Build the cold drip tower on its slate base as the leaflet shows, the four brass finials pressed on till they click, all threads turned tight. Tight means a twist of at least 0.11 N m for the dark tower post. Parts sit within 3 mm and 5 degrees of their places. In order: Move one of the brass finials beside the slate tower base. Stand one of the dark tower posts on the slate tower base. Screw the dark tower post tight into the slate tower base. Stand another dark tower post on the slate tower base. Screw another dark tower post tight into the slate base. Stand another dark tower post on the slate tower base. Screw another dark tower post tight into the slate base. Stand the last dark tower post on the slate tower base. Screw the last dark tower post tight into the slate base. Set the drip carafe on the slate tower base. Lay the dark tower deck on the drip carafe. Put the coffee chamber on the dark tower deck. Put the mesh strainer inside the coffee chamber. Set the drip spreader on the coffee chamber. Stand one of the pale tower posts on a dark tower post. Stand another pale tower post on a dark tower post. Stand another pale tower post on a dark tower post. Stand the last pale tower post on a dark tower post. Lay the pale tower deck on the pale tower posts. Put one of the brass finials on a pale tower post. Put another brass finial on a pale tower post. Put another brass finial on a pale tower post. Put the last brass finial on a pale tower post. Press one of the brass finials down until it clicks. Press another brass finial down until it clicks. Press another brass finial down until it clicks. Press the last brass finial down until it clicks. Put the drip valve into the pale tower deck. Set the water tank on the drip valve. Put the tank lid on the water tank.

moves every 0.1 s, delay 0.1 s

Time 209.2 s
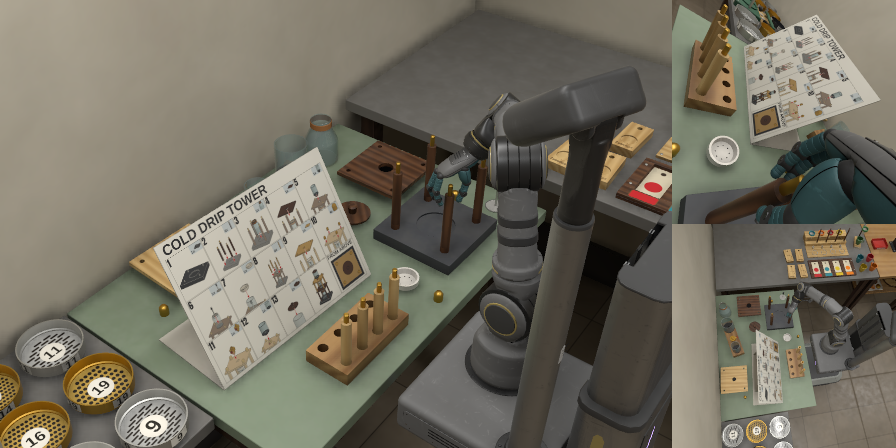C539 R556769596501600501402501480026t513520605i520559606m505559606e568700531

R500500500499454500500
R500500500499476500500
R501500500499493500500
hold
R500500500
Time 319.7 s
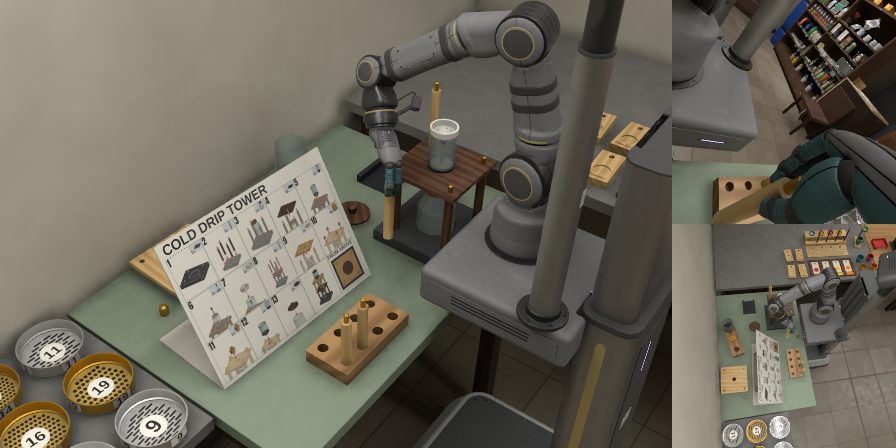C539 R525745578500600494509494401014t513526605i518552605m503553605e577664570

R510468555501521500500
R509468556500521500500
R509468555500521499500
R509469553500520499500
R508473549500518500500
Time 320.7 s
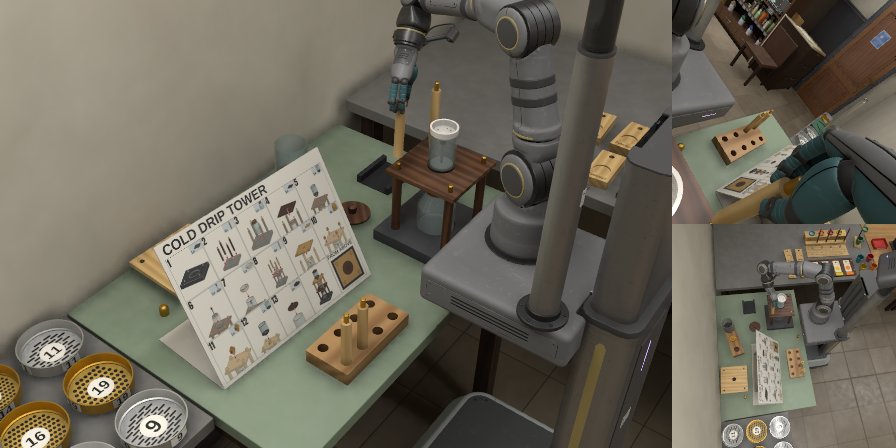C539 R531726617498600495460494409014t513526605i518552605m503553605e579665579

hold
hold
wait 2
R500499500500501500500
R500500500
R499502500501500499500
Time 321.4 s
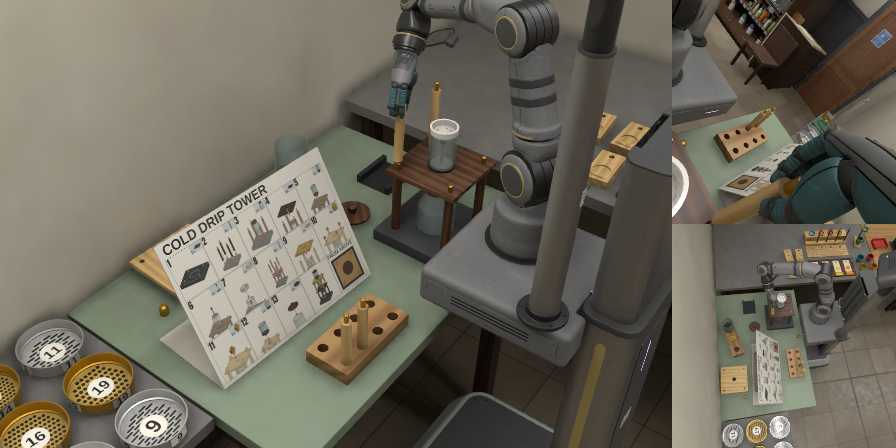C539 R531728617498600495460495409014t513526605i518552605m503553605e579665579

R499504500503500499500
R499507499503500498500
R500508499
R500510500
R500511501
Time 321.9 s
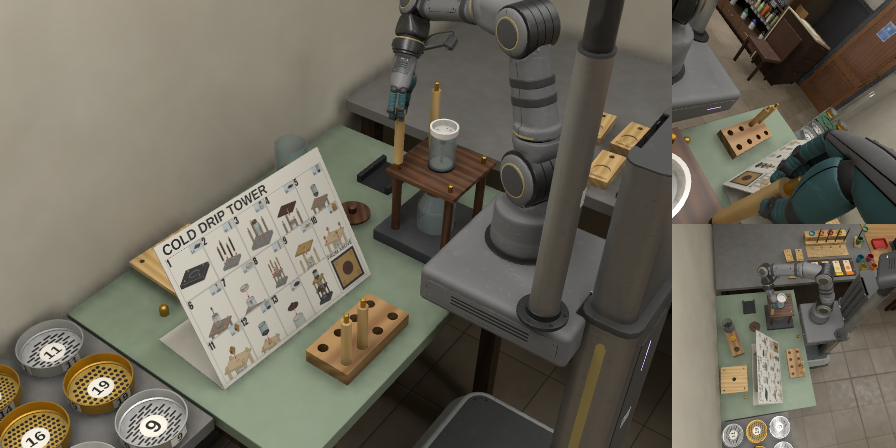C539 R531731617500600498459498409014t513526605i518552605m503553605e579665579

R500511501
R500510500
R500506500
hold
hold
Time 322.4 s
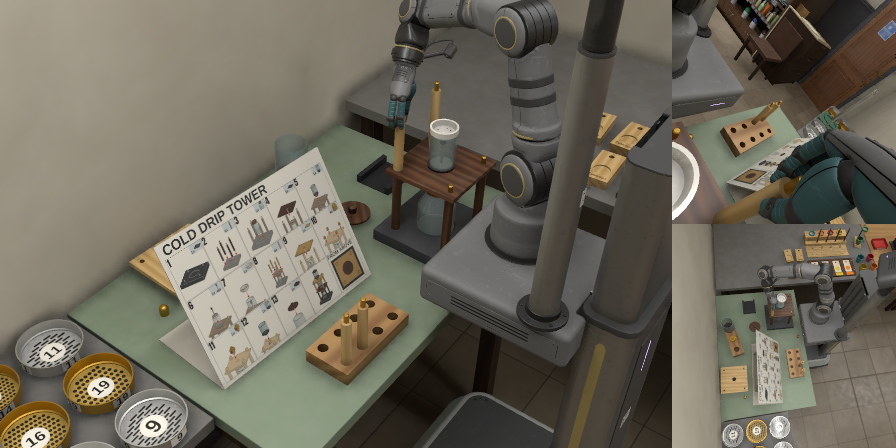C539 R531735616500600498459498409014t513526605i518552605m503553605e578665579

Rt499500500i500500501m500500501
Rt500501500i500500501m500499500
Rt500499500i500501500m500501500
R500499501t500499500i500501499m500501499
R500493501t500498500i500502499m500503500
R500485501t500497500i500503500m500503500
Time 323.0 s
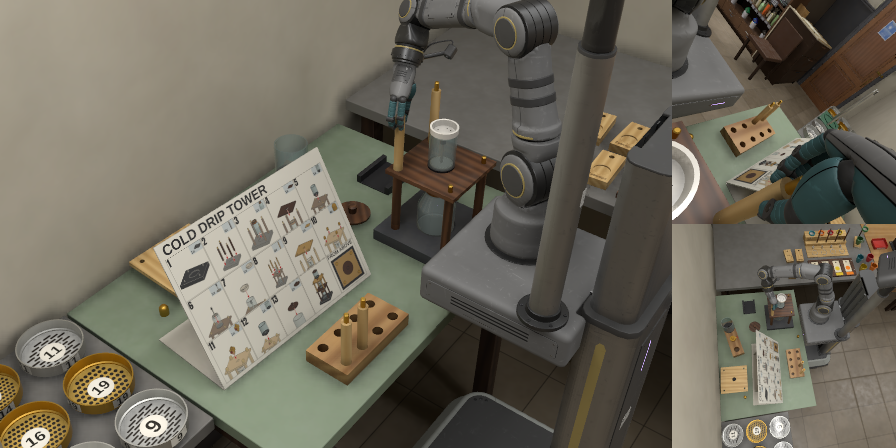C539 R531735617500600498459498409017t513524605i518554605m503554605e578665580

R500472500t500491499i500509500m500508500
R499463499500499500500i501507500m501507500
R498462493500498500500i502505500
R496468484500496500500t500498500m502502500
R492480469500492500500i501501500
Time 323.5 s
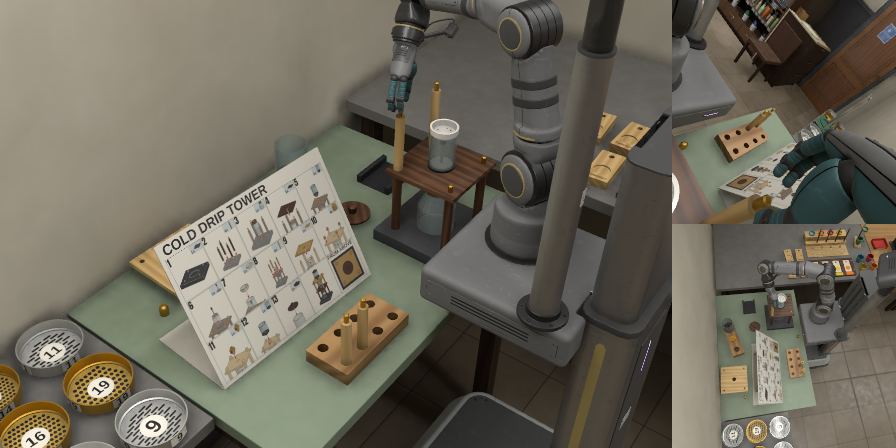C539 R531722615500600498460498408033t513516604i519562605m504562605e579664577

R489490455499488500500
R486497444499485500500
R485500439499484500500
R484500437499484500500
R484500436499483500500
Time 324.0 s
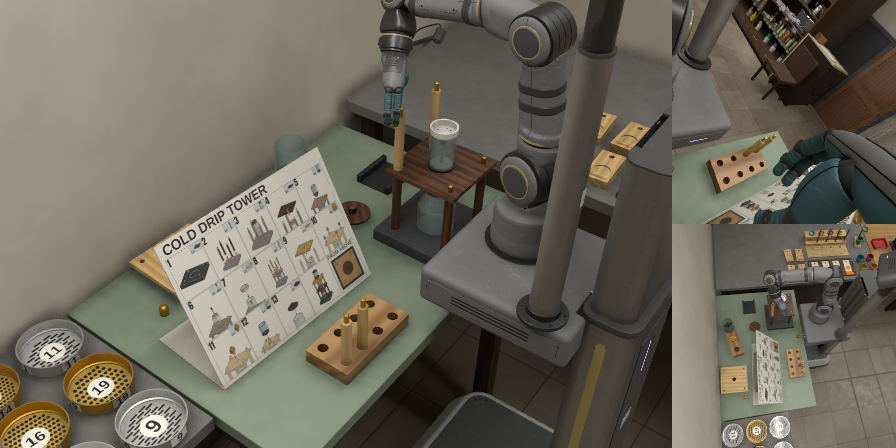C539 R526718594500600498479498402034t513516605i520562605m505562605e583663568

R484500436499483500500
R485500436499483500500
R485502437498483500500
R485506437498483501500
R485514440499482501500
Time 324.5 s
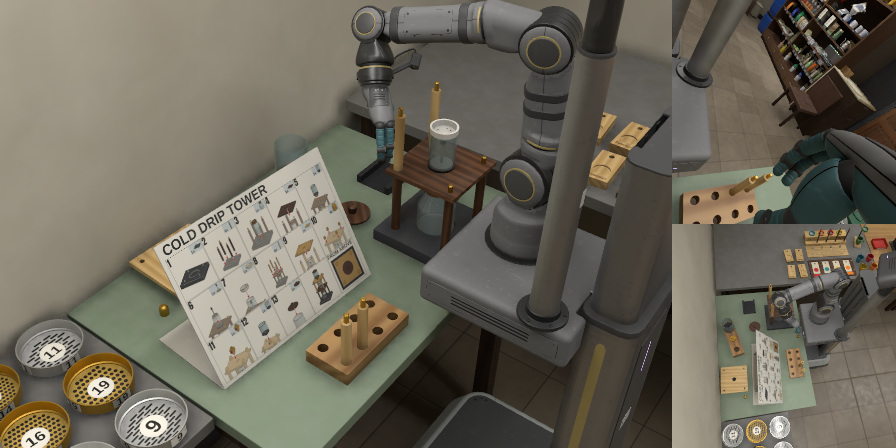C539 R519719565501600497505497400034t513516605i520562605m505562605e585662562

R486523442499482500500
R487534449499481500500
R489543455498481500500
R490551464498482501500
R492556470499483500500
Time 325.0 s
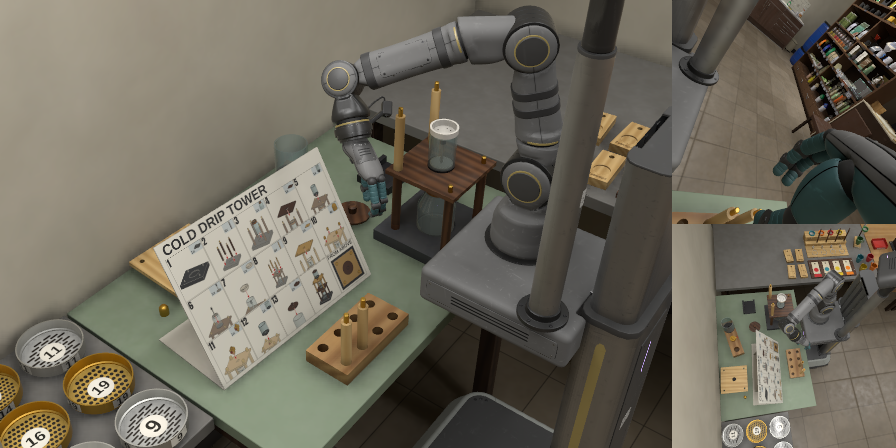C539 R513732541502600497533496406034t513516605i520562605m505562605e577663565

R493559474499484500500
R494560476499484500500
R495558480499486501500
R497553484500489501500
R499540491500493501500
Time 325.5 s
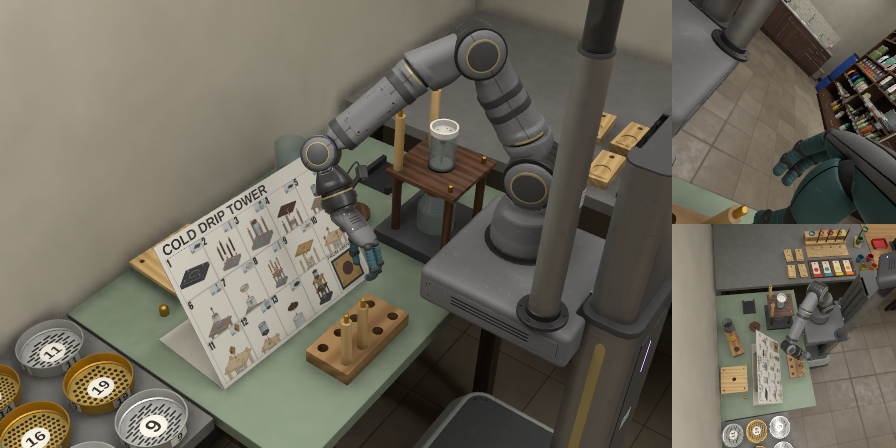C539 R510758529503600496555495417034t513516605i520562605m505562605e557671571

R500527496
R500514500
hold
hold
hold
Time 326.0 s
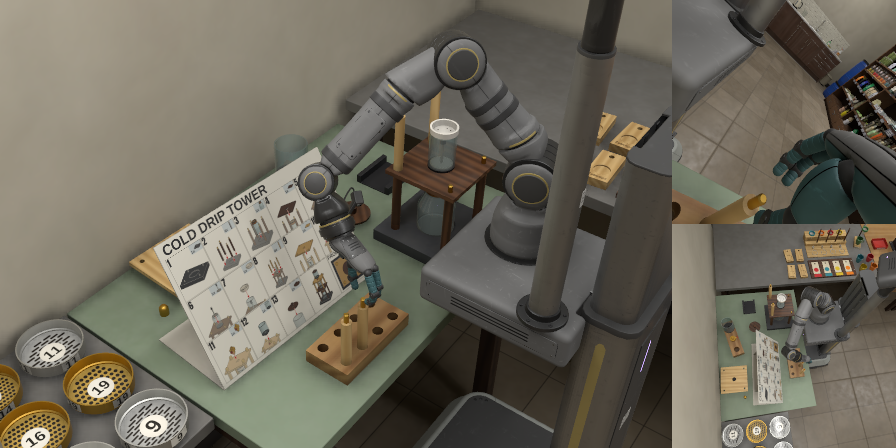C539 R510768527503600496558495419034t513516605i520562605m505562605e549676572

R500505502
R501512502
R501522502e489509499
R501527502
R501527501
R500521501
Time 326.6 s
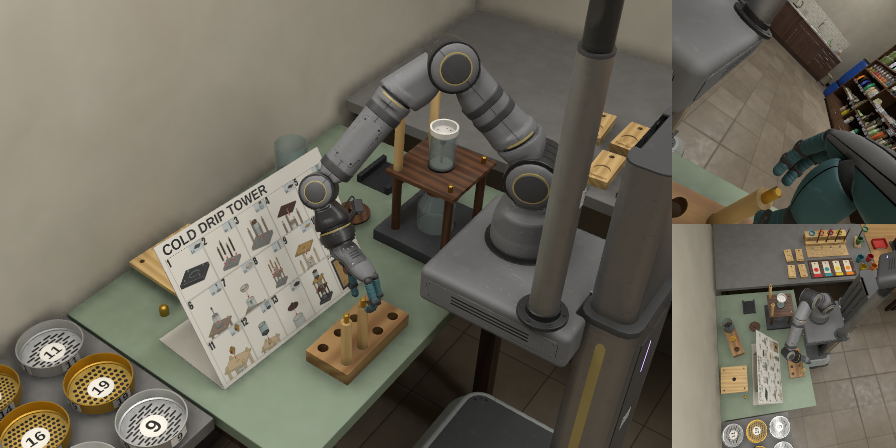C539 R510774528503600496558495419034t513516605i520562605m505562605e546679572

R500512501
R500505501
hold
hold
Rt501507500i498494500m498494500
Rt501510500i498490500m498490500
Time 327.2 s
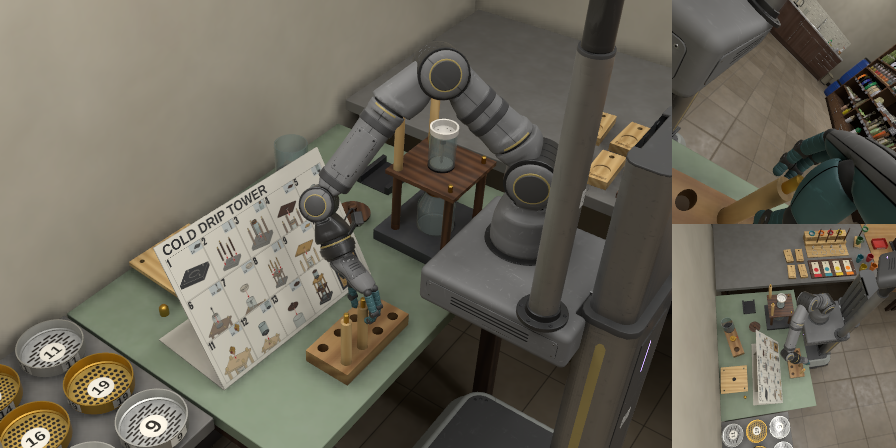C539 R510780528503600496558495419034t513516605i520562605m505562605e543681572

hold
hold
hold
Rt500503500i500497500
Rt500505499i500496500
Rt500507499i499494500
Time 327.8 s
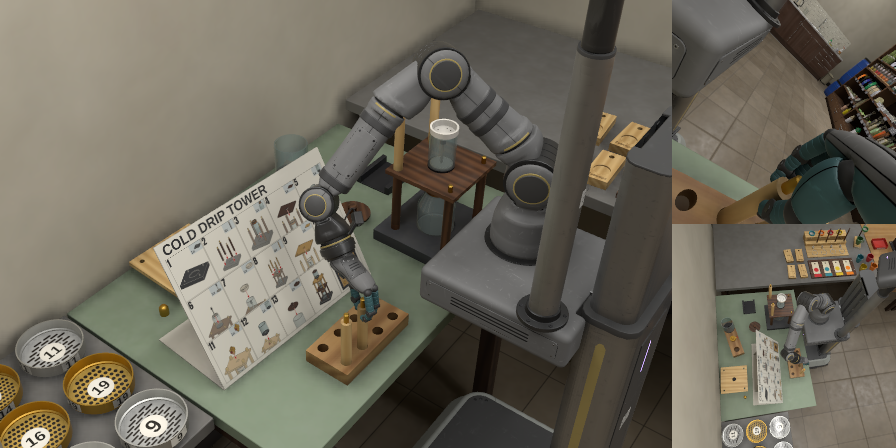C539 R510780528503600496558495419016t513525605i518553606m503553605e543681572

Rt500507498i499494499
Rt500508498i499493498m500499500
Rt501508498m500498500
hold
hold
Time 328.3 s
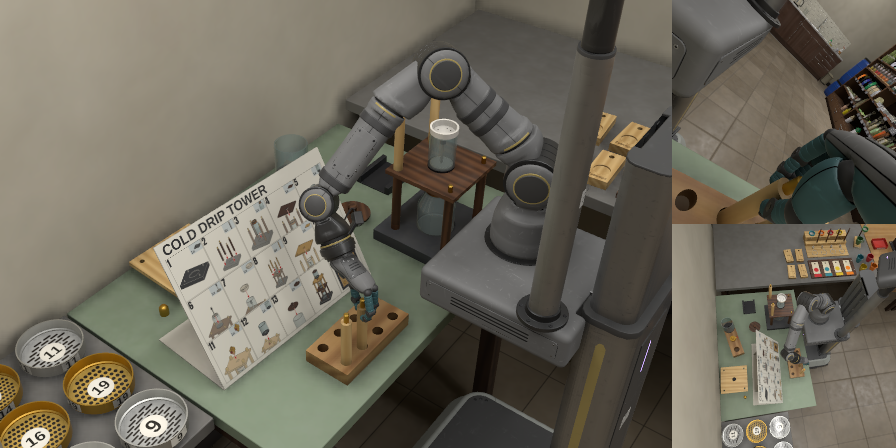C539 R510780528503600496558495419014t513526605i517552606m503553606e543681572

R500493501
R500485501
R501471502500501500500
R503460504500502500500
R507449510500507500500
R512443516500511500500
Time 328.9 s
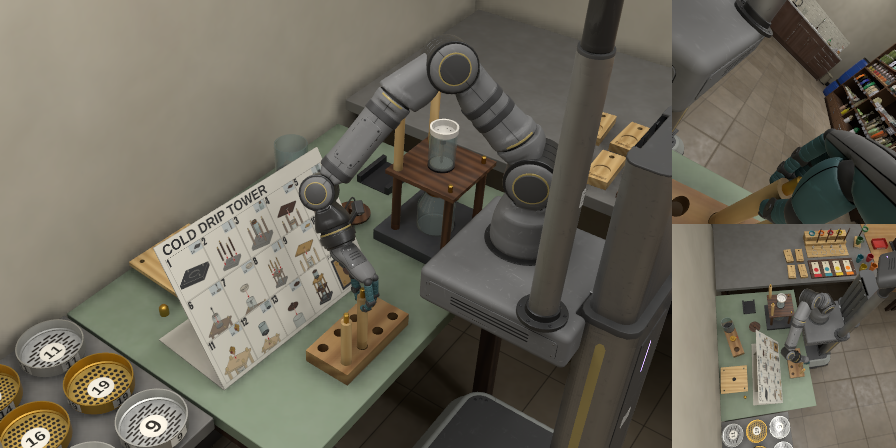C539 R510772528503600496558495418014t513526605i517552606m503552606e548677572

R515440522500515499500
R517439524499516499500
R518439525499517499500
R519440527499518500500
R522444531500519500500
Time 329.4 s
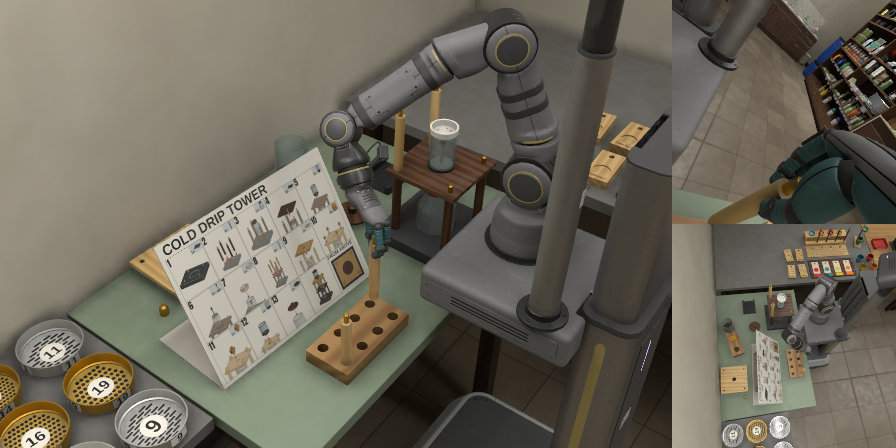C539 R516746537502600495539495408014t513526605i517552606m503552606e571665567

R525449536500519499500
R529457542500520499500
R532465547500520499500
R536476552500520499500
R539485554500519499500
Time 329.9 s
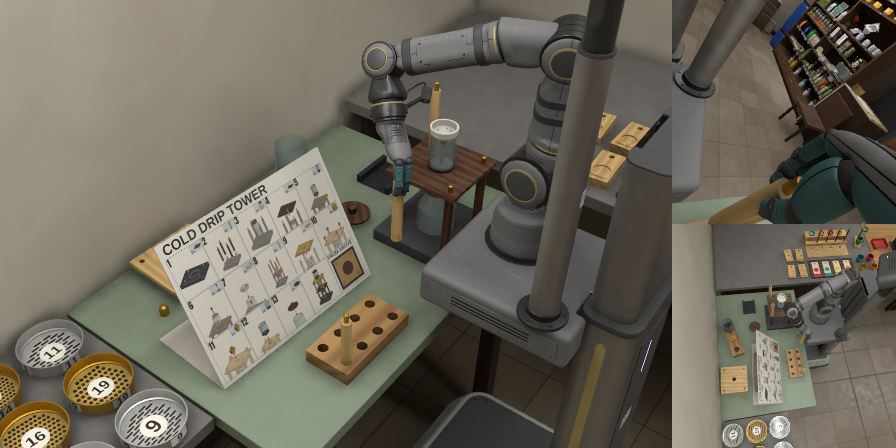C539 R528725552500600495510495401014t513526605i517552606m503552606e593663554

R540494556500518499500
R540498557500518499500
R540500557500517499500
R540500557500517499500
R540500557500517499500
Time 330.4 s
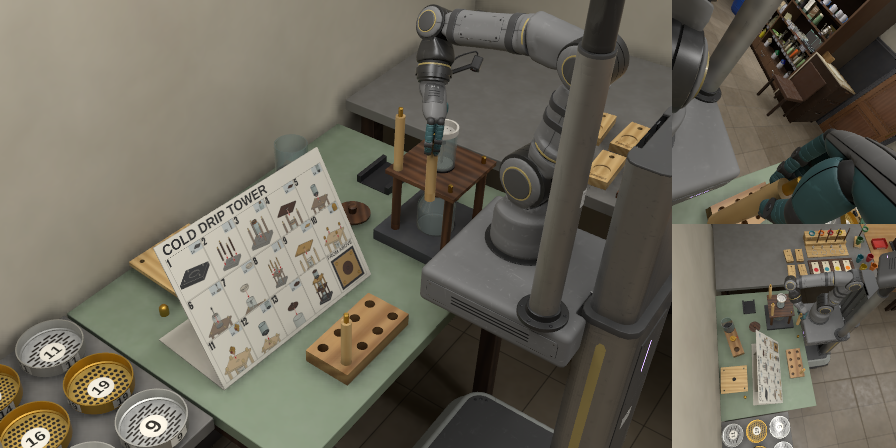C539 R545721576498600495482494402014t513526605i517552606m503552606e599665548

R540500558501518499500
R540501558501518499500
R540501557501518499500
R539502556500517499500
R538504554500516499500
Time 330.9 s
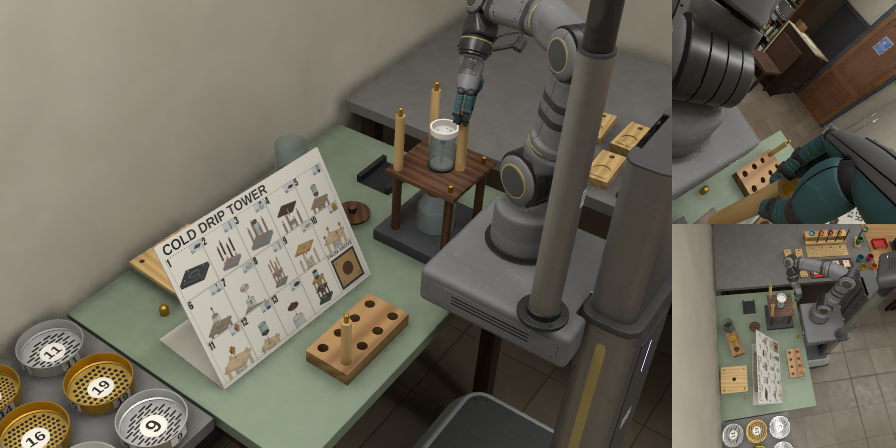C539 R562721600497600495457494410014t513526605i517552606m503552606e595663554

R535509550501515499500
R531513543501513499500
R522516530501509499500
R512516518500505499500
R505512508
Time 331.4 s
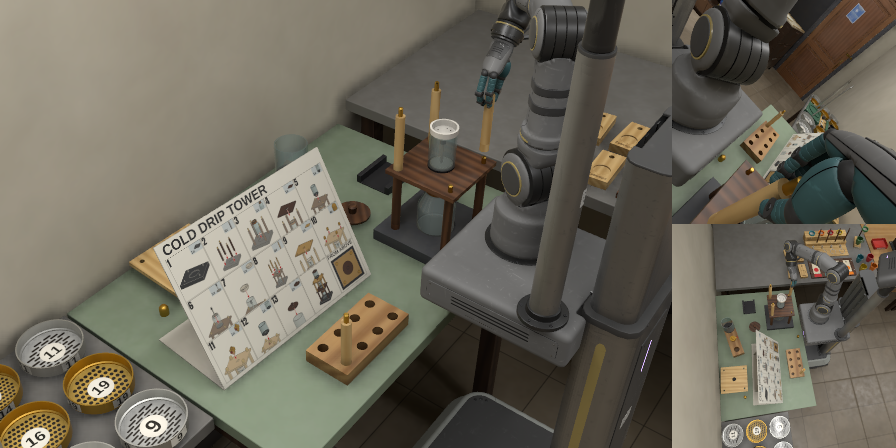C539 R576725620496600496439494421014t513526605i517552606m503552606e589663569

R501506503
R500502501501500499500
hold
hold
R498502500500500501500
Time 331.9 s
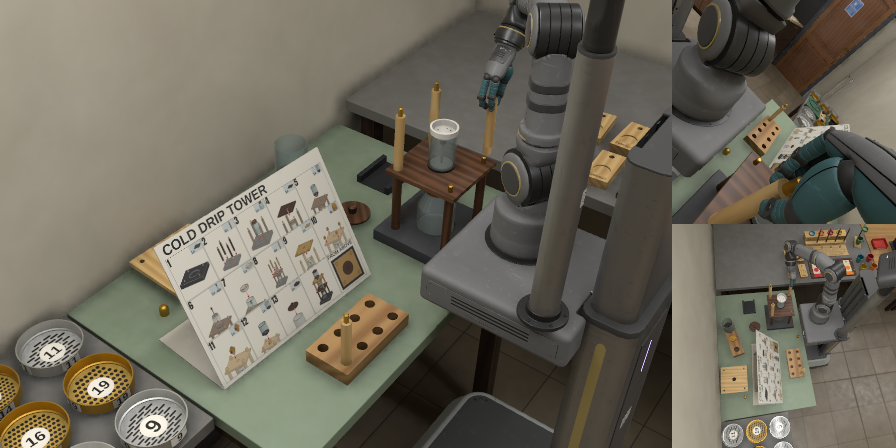C539 R578728622497600496437495422014t513526605i517552606m503552606e589663571

R497505500
R497508500
R498510500500500501500
R499511501
R500512501
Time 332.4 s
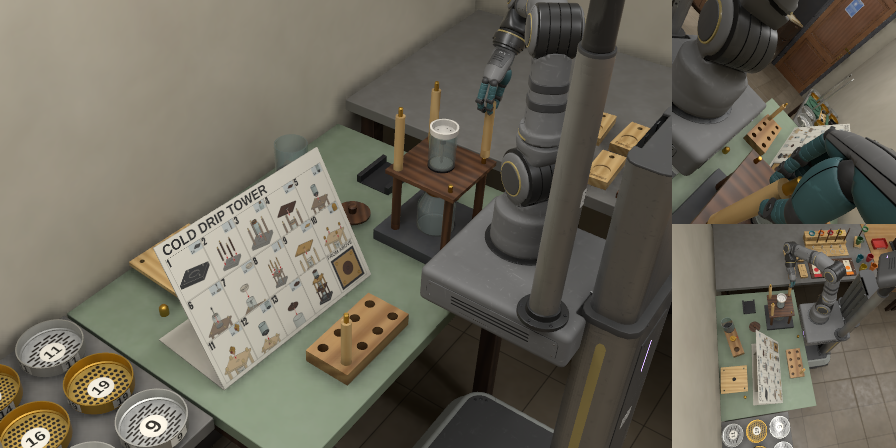C539 R577730622496600496437494422014t513526605i517552606m503552606e588663571

R500510501
R499509500
R499505500
hold
R500501501
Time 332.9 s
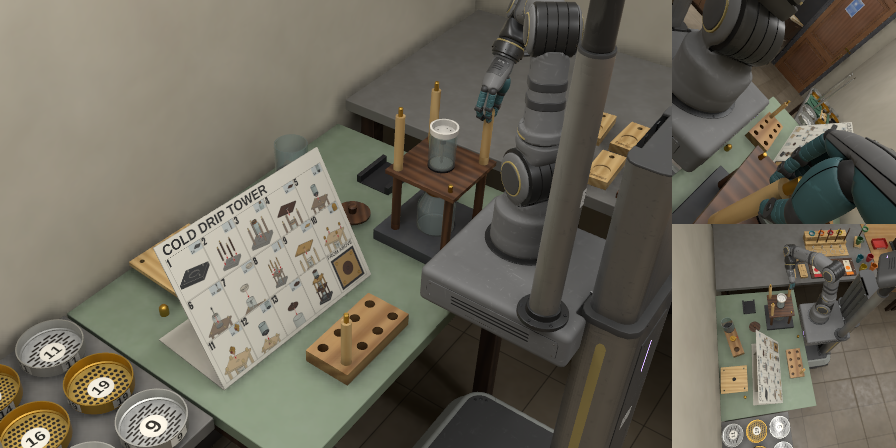C539 R577734621495600496437494422014t513526605i517552606m503552606e588663573

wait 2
Rt500501500i500500499m500500499
Rt500499500i500500501m500499500
Ri500501500m500501500
R499498501t500498500i500501500m500502500
R499493501t500498500i500502499m500503500
R499485501t500497500i499503500m500503500
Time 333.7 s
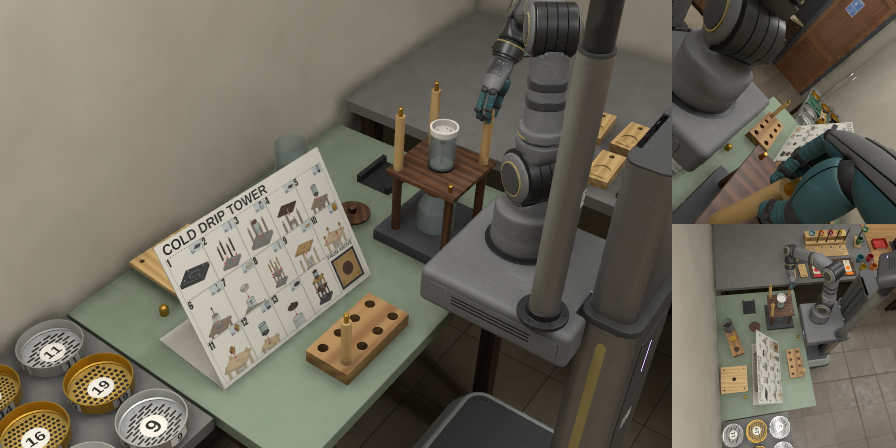C539 R577735622495600496437494422017t513524605i517553606m503554606e588663573

R500474500t500493500i500508500m500508500
R499465499t500493500i501508500m501507500
R496466495500498500500i502506500m502506500
R491474489500496500500i502503500
R483490478499492500500
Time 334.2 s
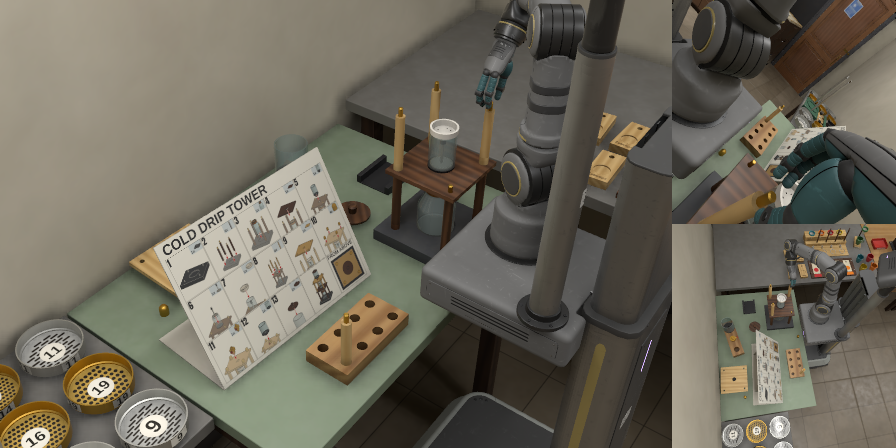C539 R577725621495600497437494422031t513517605i518561606m504561606e589663569

R476504468499488500500i501500500
R469515459500485500500
R466519454500483500500
R464520451500482500500
R463520450499482500500
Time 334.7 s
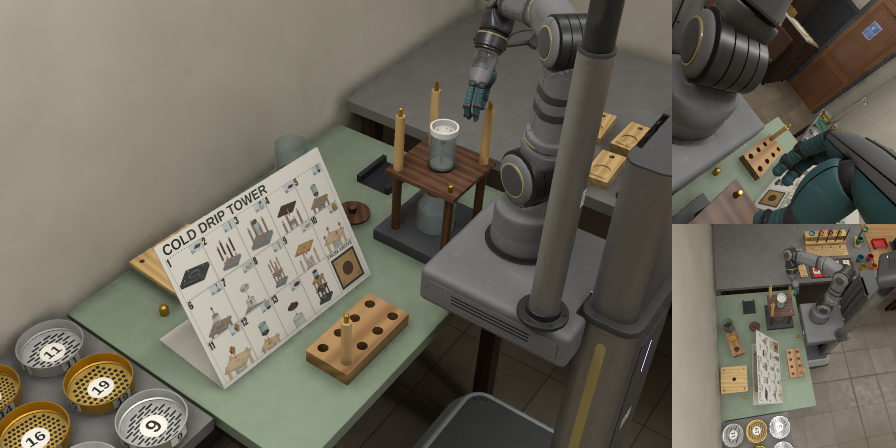C539 R566725607496600496453495412034t513516605i520562606m505563606e593662559

R463521450500482500500
R463521450500482500500
R464521451500482500500
R463520451499482500500e496500500
R463520451499482501500
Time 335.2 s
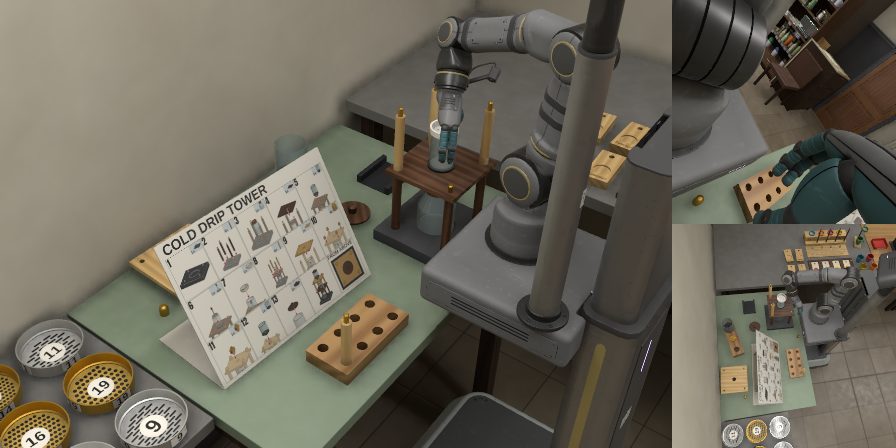C539 R550734584499600496479496402034t513516605i520562606m505563606e596663553

R463520450499482501500
R463521450499482501500
R463521451499482500500
R462521451499482500500
R462520451499482501500
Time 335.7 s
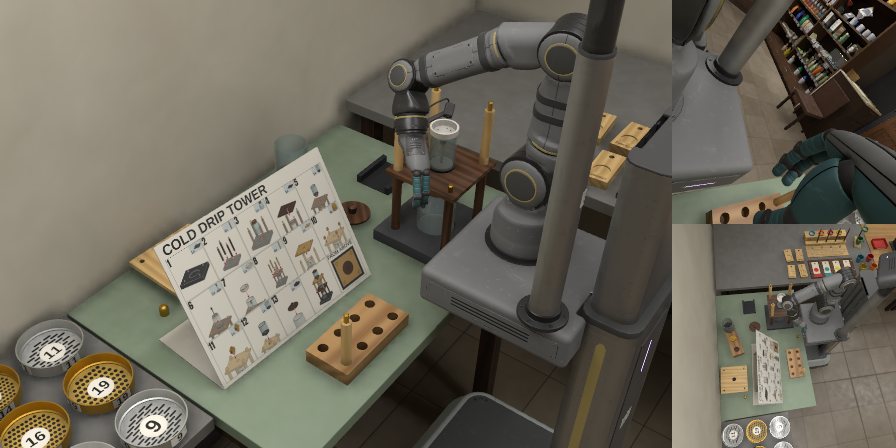C539 R535743562500600495507495400034t513516605i520562606m505563606e591663558

R462520450500482501500
R462520450500482501500
R462521450499482500500
R462521450499482500500
R462521451499482501500
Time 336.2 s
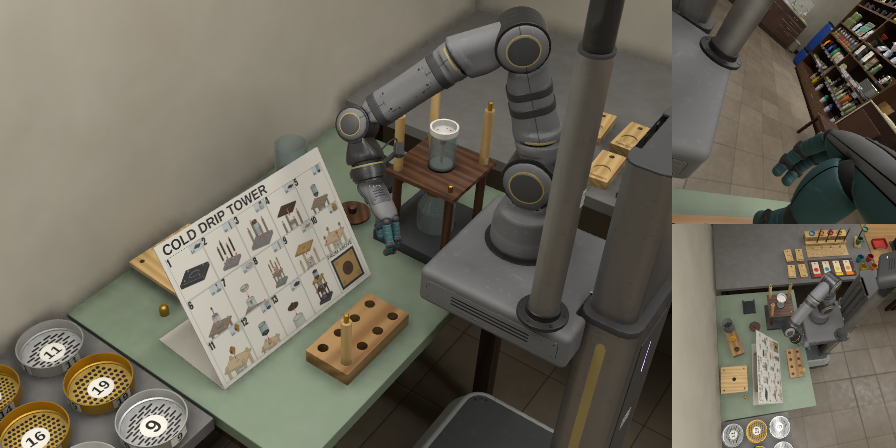C539 R519752540502600496534495406034t513516605i520562606m505563606e571665567

R463521452499483501500
R469523459499486501500
R476526468500489501500
R485525481500493501500
R492521492
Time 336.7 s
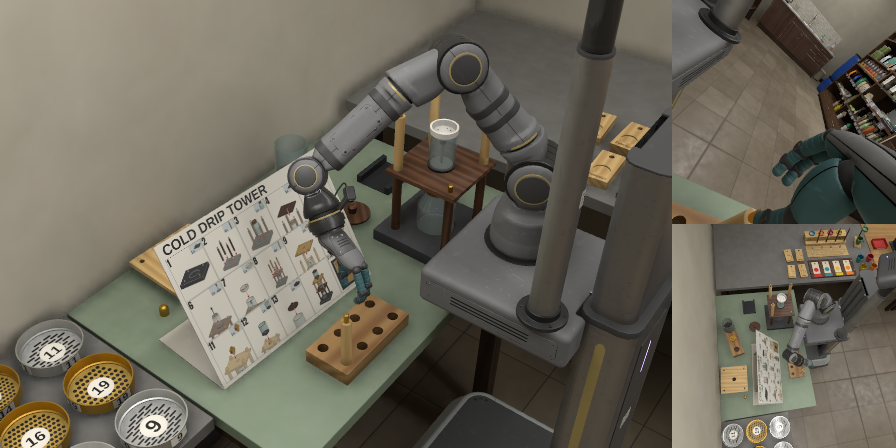C539 R504762520504600496556495417034t513516605i520562606m505563606e548677567

R497512499
hold
hold
hold
R501506501
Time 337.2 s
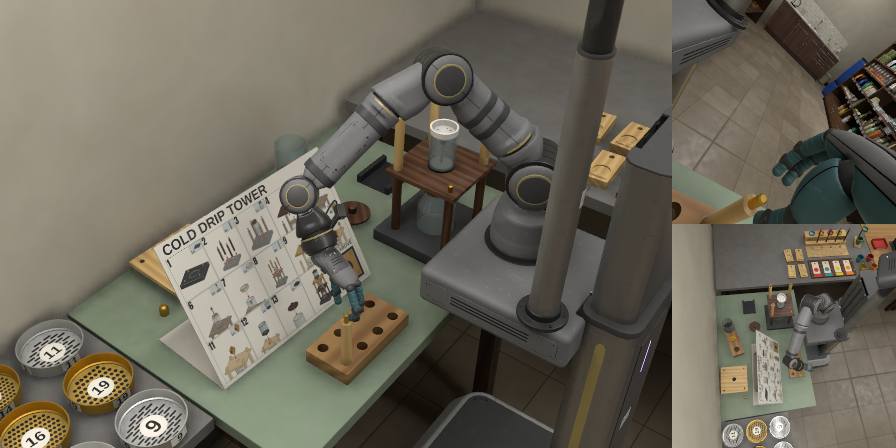C539 R502768518503600496558495419034t513516605i520562606m505563606e543681567

R501513501
R501523501
R501527501
R501527502
R501522502
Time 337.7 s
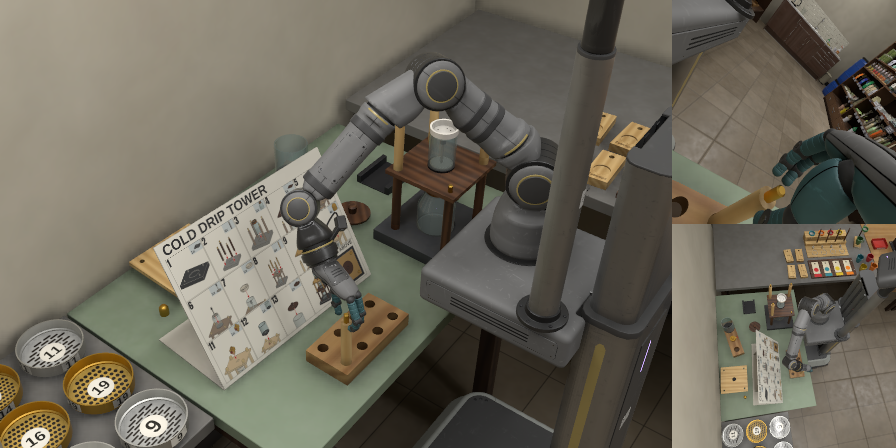C539 R502776518503600496558495419034t513516605i520562606m505563606e540684567

R500513502
hold
hold
hold
Rt501508500i498494500m498494500
Rt501511500i498490500m498489500
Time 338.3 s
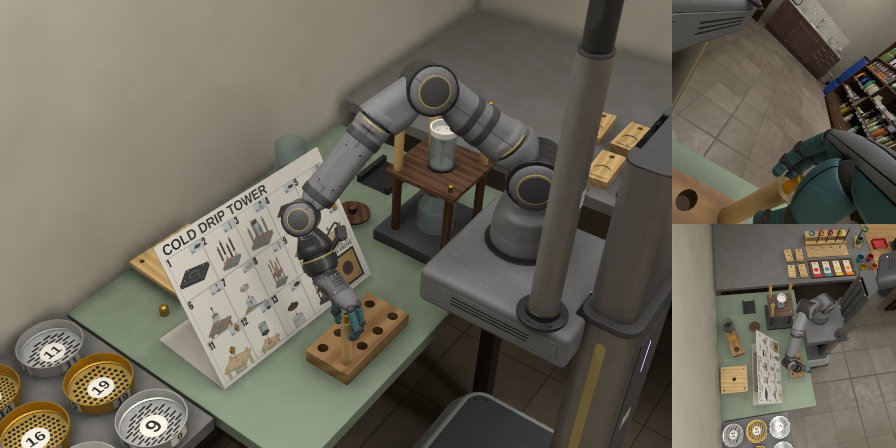C539 R502781518503600496558495419034t513516605i520562606m505563606e538686567

hold
hold
hold
Rt500503499i500497499
Rt500504498i500495498m501499499
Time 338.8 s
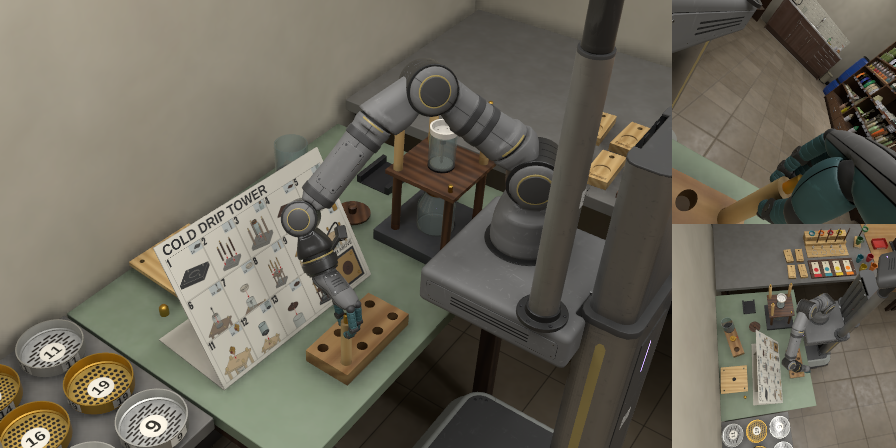C539 R502780518503600496558495419016t514525605i518554606m503553606e538686567

Rt500505497i500494497m501499498
Rt500506497i500494497
Rt500508496m500499498
Rt501509498m500499500
hold
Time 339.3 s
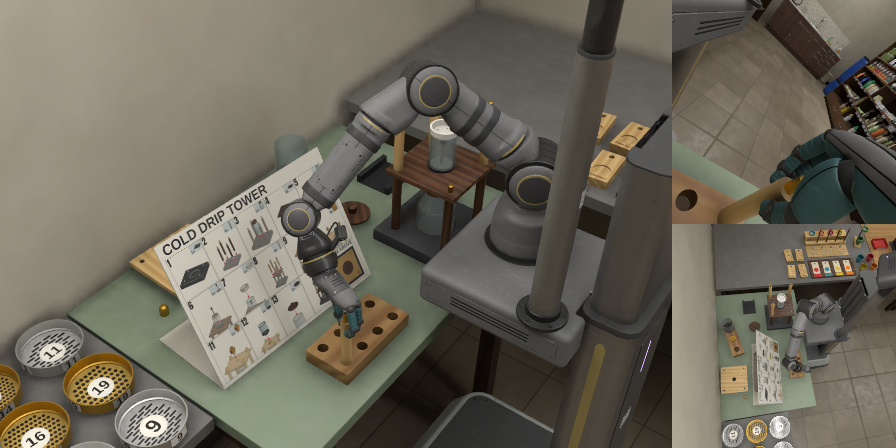C539 R502781518503600496558495419014t513525603i518552604m504553604e538686567

hold
R501493501
R501485501
R502473502
R504464506500501500500
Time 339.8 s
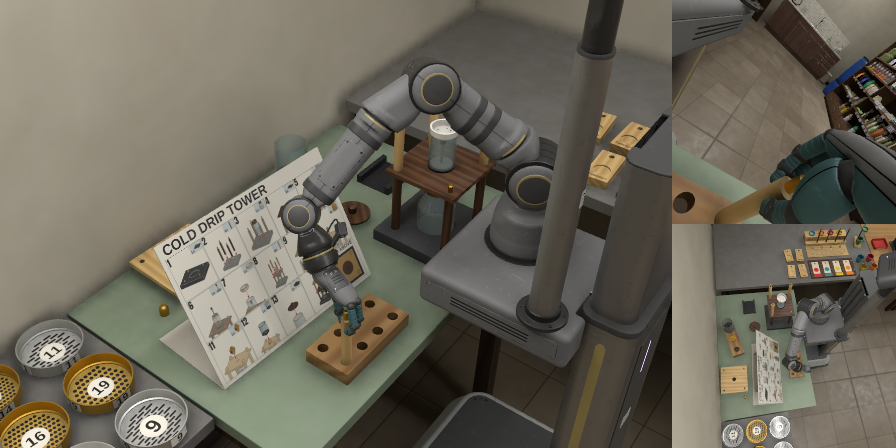C539 R502778518503600496558495419014t513526604i518552604m504553605e539685567

R511462517499504500500
R519464528499508500500
R527468539500511500500
R531470545500513500500
R533471548500513499500
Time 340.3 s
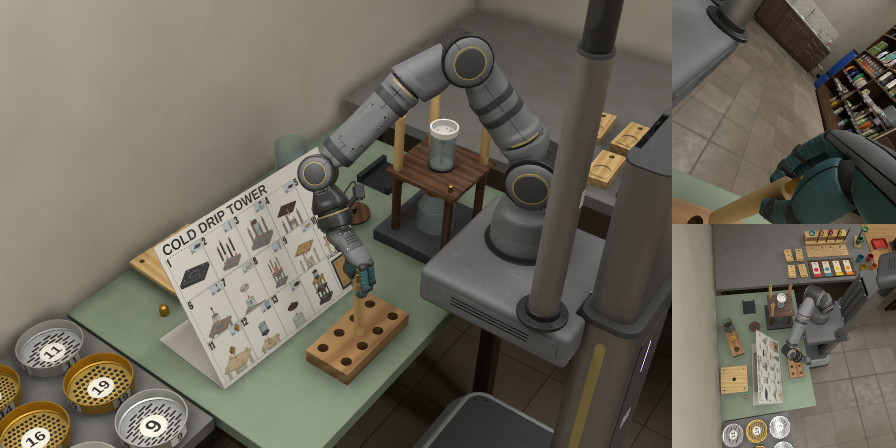C539 R509762528502600495550495414014t513526604i518552604m504553605e552674570

R534471550500514499500
R534471550500514499500
R534471550500514500500
R534471550500513499500
R534471550500513499500
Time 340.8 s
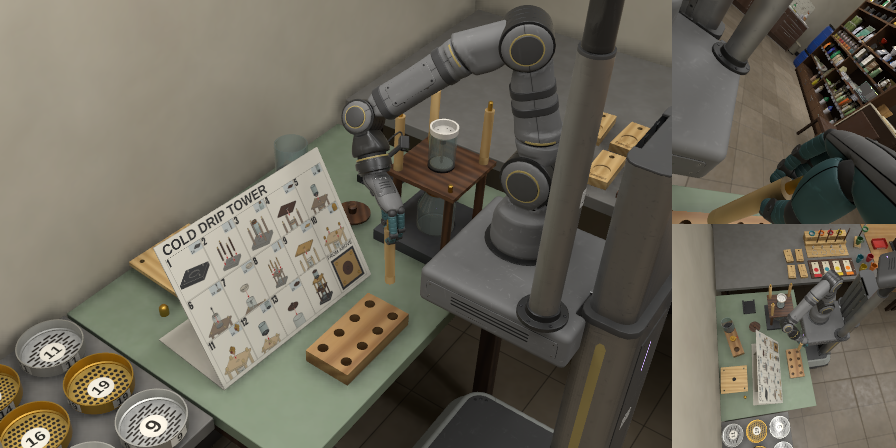C539 R524750549501600495530495405014t513526604i518552604m504553605e576664566

R534471550500513499500
R534471550500514499500
R534471550500514499500
R533471550500514499500
R533471550500513499500
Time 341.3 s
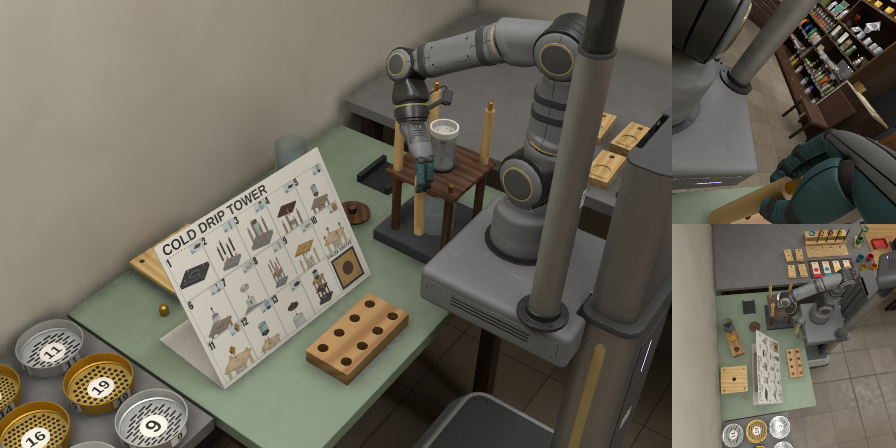C539 R539737571500600494509494401014t513526604i518552604m504553605e590663557

R533472550500513499500
R533472549500513499500
R531475546500512499500
R525485538500510499500
R518497529501507499500
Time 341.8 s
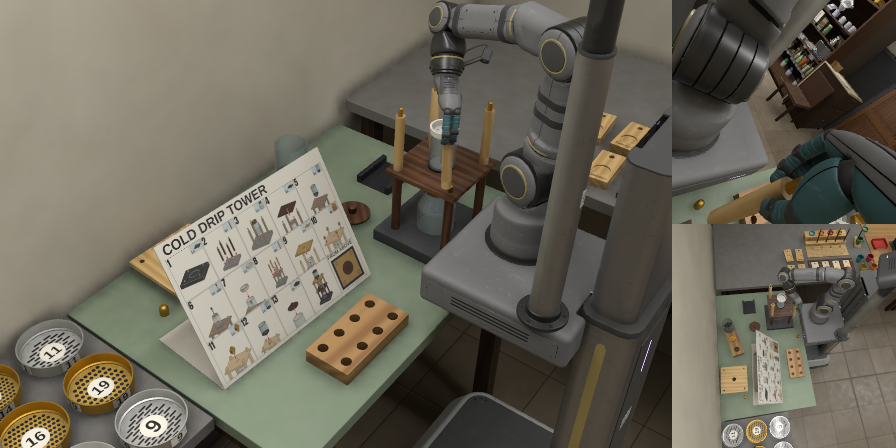C539 R553725591499600494490494401014t513526604i518552604m504553605e592663555

R510508517501504499500
R505513509
R502510503500501500500
R500505502
hold
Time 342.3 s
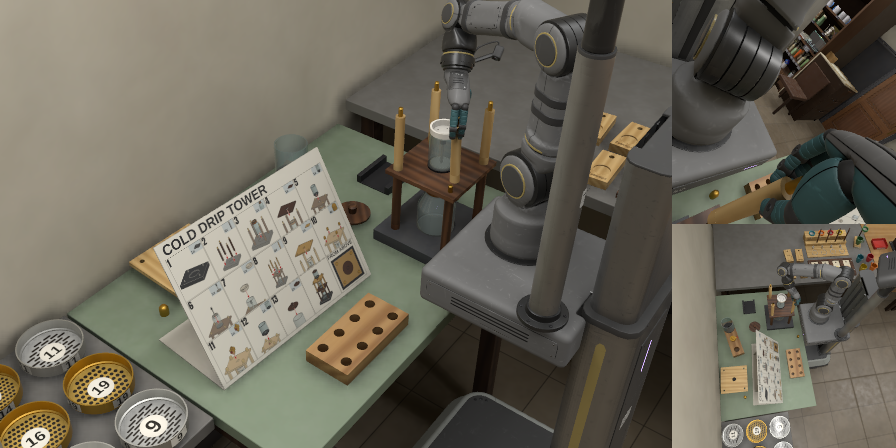C539 R557728597499600495484495401014t513526604i518552604m504553605e591663558

hold
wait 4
R499501500
hold
hold
hold
